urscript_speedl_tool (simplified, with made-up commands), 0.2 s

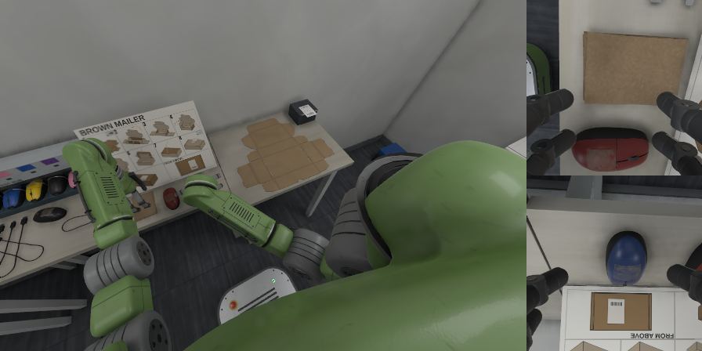R -230 616 355, -29 81 51, -87 0 -50, 77, tips 18 -43 146, 18 49 147, -18 94 135, -18 -71 146. L -462 626 315, 0 100 -1, -49 1 87, 65, tips 18 41 147, 18 -40 147, -18 -40 147, -18 41 147. Base. Camera 1490, 0 83 56, 100 0 0

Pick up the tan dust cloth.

right: speedl(in_tool([0.000, 0.000, 0.000, 0.00, 0.00, 0.00]), a=5)
right: rq_move(101)
right: set_thumb([0.000, 0.000, 0.000])
right: set_index([0.000, 0.000, 0.000])
right: set_middle([0.000, 0.000, 0.000])
right: set_ring([0.000, 0.000, 0.000])
left: speedl(in_tool([0.000, 0.000, 0.000, 0.00, 0.00, 0.00]), a=5)
left: rq_move(124)
left: set_thumb([0.000, 0.000, 0.000])
left: set_index([0.000, 0.000, 0.000])
left: set_middle([0.000, 0.000, 0.000])
left: set_ring([0.000, 0.000, 0.000])
set_base([0.050, 0.126, -0.14])
